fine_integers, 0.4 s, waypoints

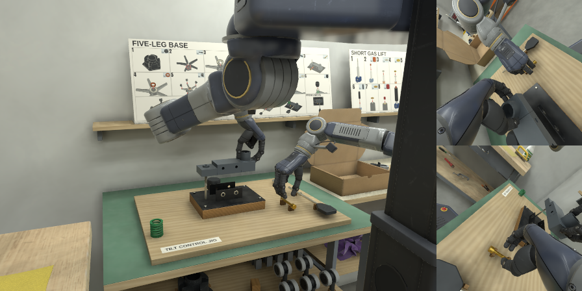R 464 -23 72, 0 0 -100, -20 98 0, 21, tips 15 29 124, 23 64 126, 6 65 126, -10 40 66, -21 39 60. L 536 105 182, 7 31 -95, -16 94 29, 41, tips 15 -19 124, 24 -75 126, 6 -74 125, -10 -43 56, -22 -42 51. Base. Camera -419 366 448, 96 -16 -22, -17 -99 1
46418,-2273,7154,3078,-31262,-33,2103,1513,2862,12434,2338,6450,12577,635,6480,12552,-967,4041,6633,-2119,3918,5969,53566,10532,18196,-2304,30014,4635,4084,1508,-1876,12422,2401,-7510,12553,596,-7411,12525,-1029,-4294,5602,-2231,-4206,5095,0,0,0

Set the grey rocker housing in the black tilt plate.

46401,-2274,7161,3080,-31264,-27,2124,1507,2847,12435,2387,6532,12534,617,6411,12534,-968,4041,6636,-2092,3916,6024,53446,10543,17606,-2195,30078,4680,2583,1695,-5072,11520,2196,-5731,12133,545,-5812,12007,-1063,-4240,5583,-2172,-4162,5087,-4,-22,-1
